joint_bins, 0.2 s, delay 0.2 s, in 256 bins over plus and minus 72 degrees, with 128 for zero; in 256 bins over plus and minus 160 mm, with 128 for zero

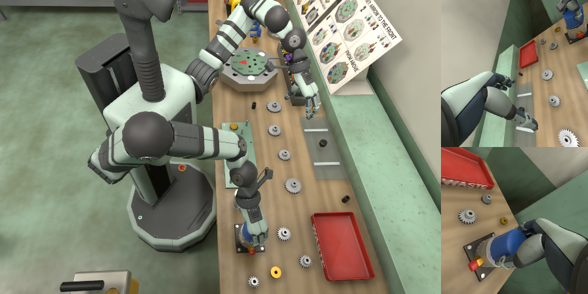R joints 148 1 43 112 59 -13 39, 490 -117 101, 0 -1 -100, 82 -57 0, 52, tips 15 5 105, 18 69 105, 3 70 105, -10 68 102. L joints 169 58 51 118 68 -26 -47, 421 254 243, 0 -2 -100, -94 34 -1, 81, tips 13 10 103, 18 -89 104, 3 -89 105, -11 -90 102. Torso joints 587. Base. Camera 504 -369 845, -28 49 -83, 84 54 4

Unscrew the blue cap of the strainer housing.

127 147 122 128 104 126 73 115 127 122 131 128 131 129 128 128 128 128 127 128 128 128 128 128 128 128 128 255 128 128 128 128 128 128 128 128 128 128 128 128 128 128 128 128
